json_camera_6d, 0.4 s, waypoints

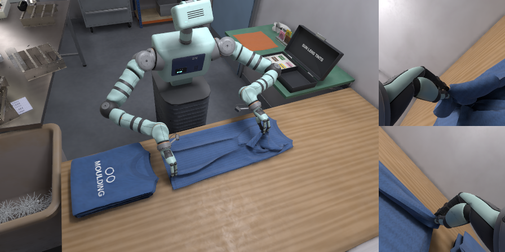R -69 215 1053, 13 91 40, 33 34 -88, 0, tips 13 34 105, 19 43 106, 3 41 105. L 371 25 1163, 23 89 40, -49 -25 84, 0, tips 12 -33 105, 18 -44 106, 3 -41 106. Base. Camera 985, 3 -66 -75
{"right": {"position": [-0.069, 0.215, 1.053], "rotation": [0.937, -0.243, 0.251, 0.325, 0.344, -0.881], "gripper": 0.000, "thumb": [0.013, 0.034, 0.105], "index": [0.019, 0.043, 0.106], "middle": [0.003, 0.041, 0.105]}, "left": {"position": [0.371, 0.025, 1.163], "rotation": [-0.840, 0.390, -0.377, -0.489, -0.246, 0.836], "gripper": 0.000, "thumb": [0.012, -0.033, 0.105], "index": [0.018, -0.044, 0.106], "middle": [0.003, -0.041, 0.106]}, "base": [0.000, 0.000, 0.000]}

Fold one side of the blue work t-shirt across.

{"right": {"position": [-0.073, 0.215, 1.070], "rotation": [0.937, -0.244, 0.250, 0.319, 0.312, -0.895], "gripper": 0.000, "thumb": [0.019, 0.072, 0.080], "index": [0.014, 0.016, 0.090], "middle": [0.004, 0.030, 0.098]}, "left": {"position": [0.359, 0.023, 1.212], "rotation": [-0.788, 0.448, -0.423, -0.529, -0.140, 0.837], "gripper": 0.000, "thumb": [0.019, -0.072, 0.081], "index": [0.015, -0.018, 0.090], "middle": [0.005, -0.026, 0.096]}, "base": [0.000, 0.000, 0.000]}
